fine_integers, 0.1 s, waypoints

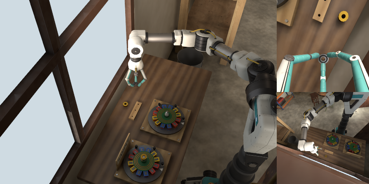R 619 -391 44, 0 0 -100, 95 -31 0, 25, tips 0 -18 199, 17 10 199, -17 10 199. Base. Camera 386 757 1386, 12 -63 -77, -98 -18 0
61903,-39055,4410,25425,18365,13,2544,0,-1813,19893,1694,986,19902,-1666,1040,19934,0,0,0

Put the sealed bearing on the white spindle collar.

59388,-36471,11410,25278,18703,-62,1113,0,-907,19617,556,314,19510,-386,238,19505,2,-16,0
